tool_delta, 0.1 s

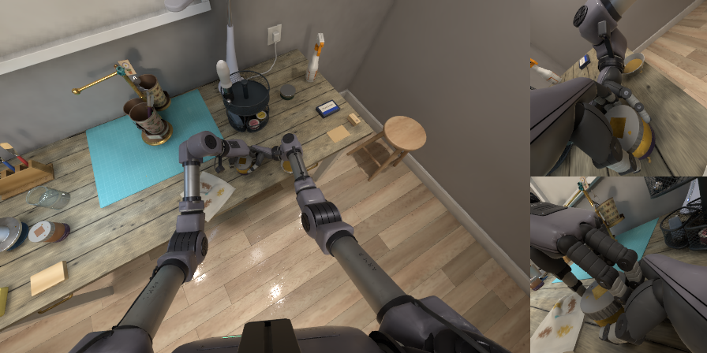R -92 712 336, -73 42 -55, -60 1 80, 69, tips 15 7 125, 25 93 128, 5 88 125, -12 43 56, -28 41 51. L -96 679 330, -1 100 -1, -89 -1 -46, 82, tips 15 2 124, 25 -95 125, 5 -95 125, -11 -40 66, -27 -38 60. Base. Camera 754, 0 93 36, 100 0 0

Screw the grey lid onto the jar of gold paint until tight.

R500500500500500500485t505539492i501492501m499480497r500500500l500499500 L500499499501500461501t500500500i500500500m500500500r500500500l500500500 B500500500
